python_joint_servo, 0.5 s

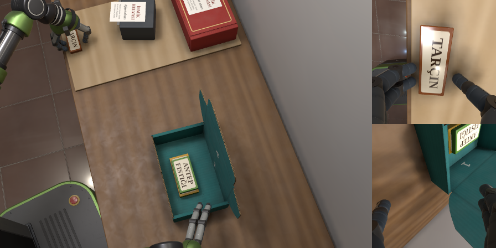R joints 19 -4 111 -5 -88 -73, 531 -305 111, 60 36 -71, 27 74 61, 126, tips 0 -75 145, 12 74 147, -12 74 147. L joints 38 -1 98 30 -71 128, 446 444 27, 0 1 -100, 98 -17 0, 53, tips 0 36 146, 12 -34 146, -12 -34 146. Torso joints 729. Base. Camera 433 -381 1208, 16 31 -94, 89 -46 0
right.servo_j([0.327, -0.063, 1.945, -0.095, -1.534, -1.273])
right.gripper.move(0.126)
right.move_thumb(0.000, -0.075, 0.145)
right.move_index(0.012, 0.074, 0.147)
right.move_middle(-0.012, 0.074, 0.147)
left.servo_j([0.670, -0.015, 1.711, 0.531, -1.234, 2.235])
left.gripper.move(0.053)
left.move_thumb(0.000, 0.036, 0.146)
left.move_index(0.012, -0.034, 0.146)
left.move_middle(-0.012, -0.034, 0.146)
torso.move(0.729)
base.move(0.000, 0.000, 0.000)

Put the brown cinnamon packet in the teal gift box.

right.servo_j([0.327, -0.063, 1.946, -0.095, -1.534, -1.273])
right.move_thumb(0.000, -0.075, 0.146)
left.servo_j([0.670, -0.014, 1.709, 0.528, -1.235, 2.235])
left.gripper.move(0.037)
left.move_thumb(0.000, 0.029, 0.146)
left.move_index(0.012, -0.025, 0.146)
left.move_middle(-0.012, -0.025, 0.146)
